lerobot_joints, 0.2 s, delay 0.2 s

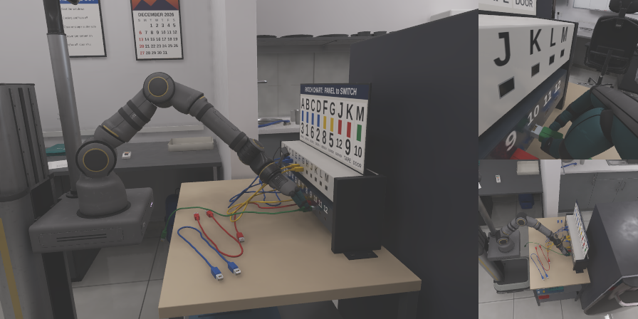R joints -12 41 -23 95 109 -25 -19, 625 -158 68, 62 -3 -78, 2 -100 5, 3, tips 12 28 104, 13 50 105, 6 38 53. Torso joints 483. Base. Camera 352 -933 394, 12 97 -23, 99 -13 -3
{"j1.pos": -11.8, "j2.pos": 40.6, "j3.pos": -23.2, "j4.pos": 94.7, "j5.pos": 109.2, "j6.pos": -24.6, "j7.pos": -19.0, "grip.pos": 4, "thumb_x.pos": 12.2, "thumb_y.pos": 28.3, "thumb_z.pos": 103.7, "index_x.pos": 13.2, "index_y.pos": 49.9, "index_z.pos": 105.0, "middle_x.pos": 5.5, "middle_y.pos": 38.0, "middle_z.pos": 52.6, "t1.pos": 482.5, "forward.pos": 0.0, "left.pos": 0.0, "turn_left.pos": 0.0}

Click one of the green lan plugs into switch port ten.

{"j1.pos": -8.8, "j2.pos": 41.6, "j3.pos": -19.2, "j4.pos": 90.8, "j5.pos": 115.3, "j6.pos": -27.8, "j7.pos": -23.8, "grip.pos": 0, "thumb_x.pos": 12.9, "thumb_y.pos": 41.2, "thumb_z.pos": 99.1, "index_x.pos": 15.3, "index_y.pos": 37.0, "index_z.pos": 100.1, "middle_x.pos": 5.5, "middle_y.pos": 37.5, "middle_z.pos": 52.7, "t1.pos": 482.5, "forward.pos": 0.0, "left.pos": 0.0, "turn_left.pos": 0.0}
